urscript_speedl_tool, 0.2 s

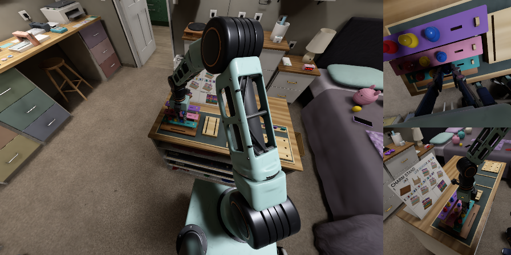R -62 638 493, 0 100 1, 97 0 -24, 24. Base. Camera 731, 0 83 56, 100 0 0

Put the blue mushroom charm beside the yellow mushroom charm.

speedl(in_tool([0.000, 0.000, 0.000, 0.00, 0.00, 0.00]), a=5)
rq_move(184)
set_base([0.000, 0.000, 0.00])
